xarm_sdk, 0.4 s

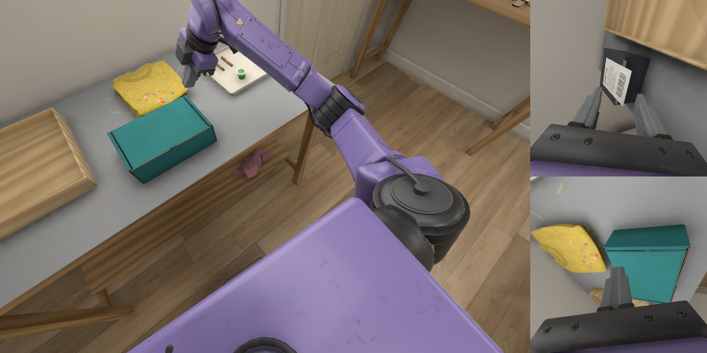R 641 -140 157, 32 38 -87, -94 -2 -35, 0. L 602 559 114, 85 20 -49, -47 -11 -87, 51. Base. Camera 103 -35 553, 40 -26 -88, -55 -84 0
right.set_servo_cartesian([641.5, -140.4, 156.8, -158.0, 20.6, -80.7])
right.set_gripper_position(0)
left.set_servo_cartesian([601.7, 558.6, 114.1, -119.0, -0.2, -77.0])
left.set_gripper_position(463)
base.move(0.0, 0.0, 0.0)

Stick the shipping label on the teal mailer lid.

right.set_servo_cartesian([642.2, -140.3, 156.3, -158.0, 20.6, -80.7])
left.set_servo_cartesian([647.2, 573.3, 91.7, -119.0, -0.1, -76.3])
base.move(0.2, 0.0, 0.0)
